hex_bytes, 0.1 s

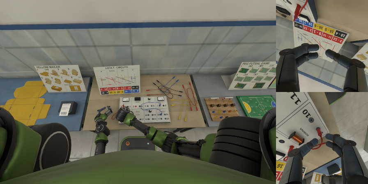R -136 905 232, -29 95 -11, -39 -22 -90, 19, tips 0 -19 146, 12 18 147, -12 17 147. L -264 860 311, 18 38 91, -96 28 7, 15, tips 0 17 130, 12 -15 131, -12 -16 131. Base. Head 0 62. Camera 1004, 0 88 47, 100 0 0

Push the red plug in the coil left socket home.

8087F081C800800800E798008337ED8007D77EC8007D97F3800800800800800800E14800800800800800800800800800800800800800800
